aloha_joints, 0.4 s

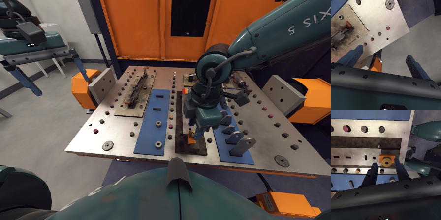R joints 150 11 -136 123 -40 48 142, 324 -68 86, 0 0 -100, -97 -24 0, 42. L joints 142 67 -116 109 -64 105 85, 370 334 205, -1 -1 -100, -70 72 0, 110. Torso joints 250. Base. Head 5 45. Camera 110 7 381, 70 6 -71, 9 -100 0
[2.480, 1.173, -2.032, 1.900, -1.122, 1.835, 1.478, 1.00, 2.613, 0.200, -2.369, 2.153, -0.691, 0.837, 2.476, 0.38, 0.250, 0.000, 0.000, 0.000, 0.087, 0.785]

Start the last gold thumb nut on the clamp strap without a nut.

[2.480, 1.172, -2.032, 1.899, -1.121, 1.835, 1.478, 1.00, 2.476, 0.348, -2.286, 2.075, -0.862, 1.003, 2.076, 0.38, 0.250, 0.000, 0.000, 0.000, 0.085, 0.784]
